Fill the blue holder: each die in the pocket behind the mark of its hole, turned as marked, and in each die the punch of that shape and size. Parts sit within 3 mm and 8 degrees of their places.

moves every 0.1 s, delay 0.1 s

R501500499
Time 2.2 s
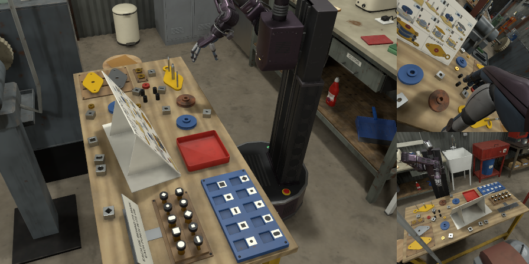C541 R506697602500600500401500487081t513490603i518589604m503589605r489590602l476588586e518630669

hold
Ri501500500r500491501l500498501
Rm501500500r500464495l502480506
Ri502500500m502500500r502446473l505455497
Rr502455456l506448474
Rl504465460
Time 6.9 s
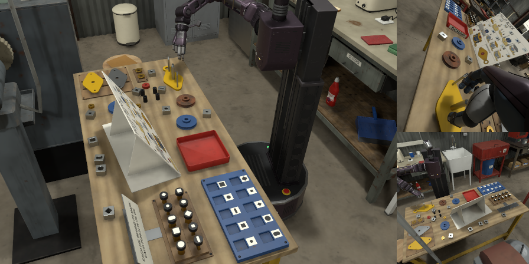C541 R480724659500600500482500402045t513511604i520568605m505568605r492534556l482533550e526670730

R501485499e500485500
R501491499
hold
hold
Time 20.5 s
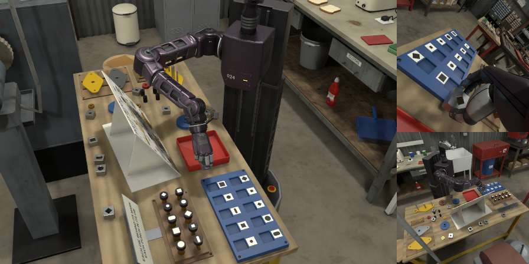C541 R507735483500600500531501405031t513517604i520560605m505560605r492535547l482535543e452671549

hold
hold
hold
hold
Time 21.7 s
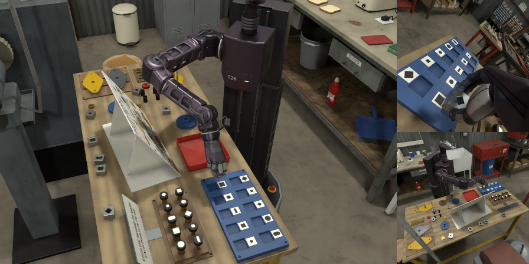C541 R518735473499600499533499406031t513517604i520560605m505560605r492535547l482535543e462673538

R541497462495501502500e546505473
R540498462495501502500e548508476
R537503466495500502500
R531509472496500502500e539527487
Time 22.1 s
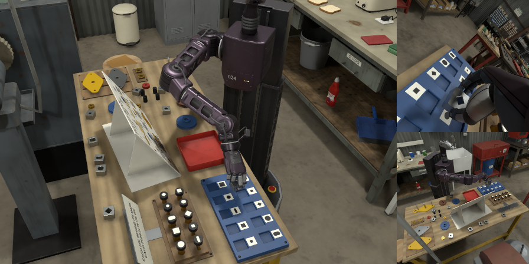C541 R531734460496600494533495406031t513517604i520560605m505560605r492535547l482535543e479675528

R521517481497500501500e528534493
R512522489497500501500e519535497
R506520495e510523500
R503515499e505516501
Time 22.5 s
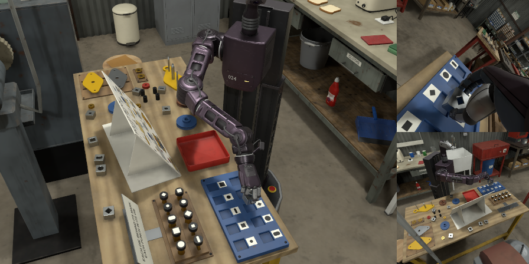C541 R543740449494599490533492406031t513517604i520560605m505560605r492535547l482535543e492686524

R501507500e502510501
Re500504501
hold
hold
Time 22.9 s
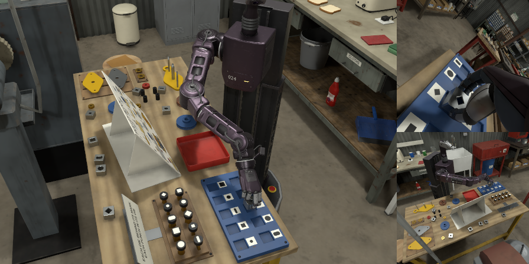C541 R543744448494599488533491406031t513517604i520560605m505560605r492535547l482535543e493691525

hold
R501499501
hold
hold
R500499502
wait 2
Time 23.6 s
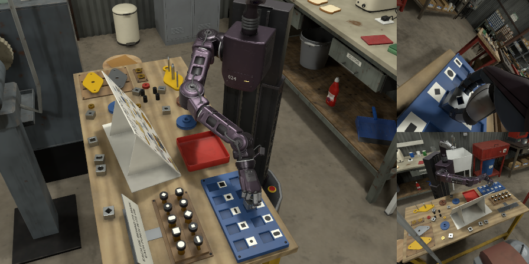C541 R543745449494599488533491406031t513517604i520560605m505560605r492535547l482535543e493691525

hold
R501499500
R502499500500501500500
R502500500e503505500
R502502500e503509501
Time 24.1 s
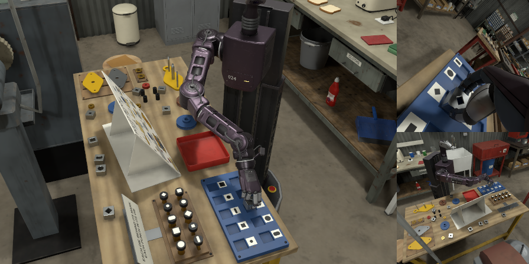C541 R543745448494599488532491406031t513517604i520560605m505560605r492535547l482535543e493691525

R501503501e502510501
R501502502
R501501503502500499500
R500502501507500497500
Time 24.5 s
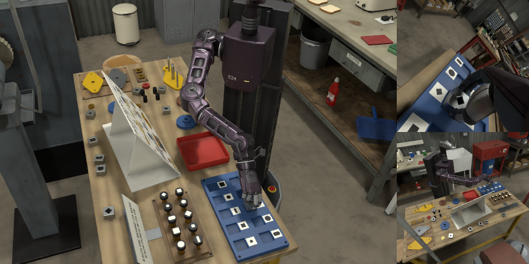C541 R544746449494599489532491406031t513517604i520560605m505560605r492535547l482535543e494694525

R499503498511500495500
R499504499509500496500
R500504500
R500504500
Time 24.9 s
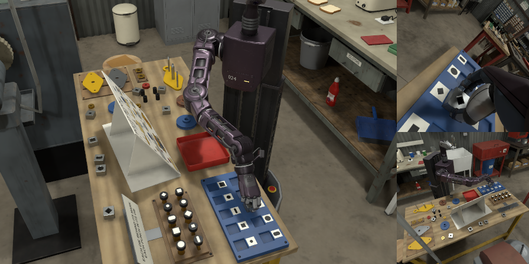C541 R543747448499600500532500405031t513517604i520560606m505560605r492535547l482535543e497694525

R500503501
R500501501
hold
hold
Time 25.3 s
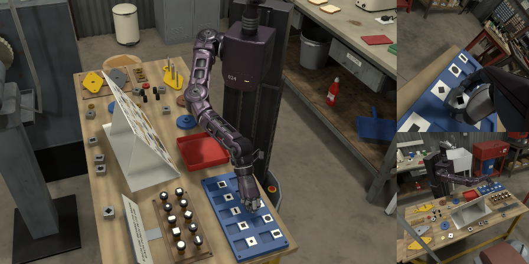C541 R543749448499600500532500405031t513517604i520560606m505560605r492535547l482535543e498695525

R501500501t501513498i499493499m500494498
Rt500501500i500499500m500499500
Rt500498500i500502500m500502500
Rt500496500i500504500m500504500
R500500501t500493500i500508500m500508500r500500501l500500501
Rr500498503l501498502
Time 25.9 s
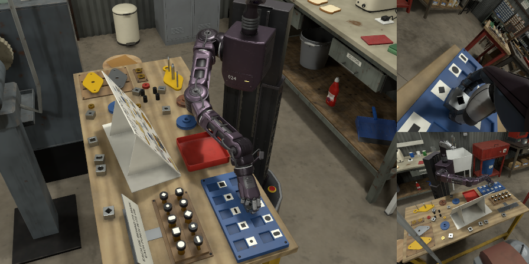C541 R543749448499600500532500405037t513514605i520563606m505563606r492535547l482535543e498695525

Rt500497500m500504500r500499505l500499503
Ri500501500l501498504
Rt500501500r500500502l500499505
Rr500500502l500499503
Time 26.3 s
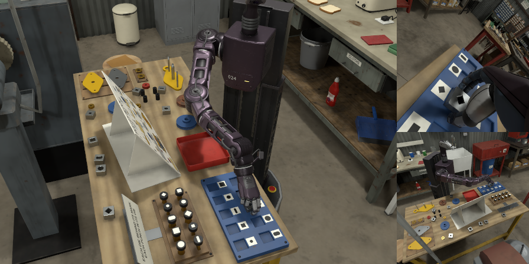C541 R543749448499600500532500405047t512509605i520569606m505569606r492534551l482534546e498695525

Rl500500502
Rl500500501
Rr500500502
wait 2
R499486502r500500501
R495472504
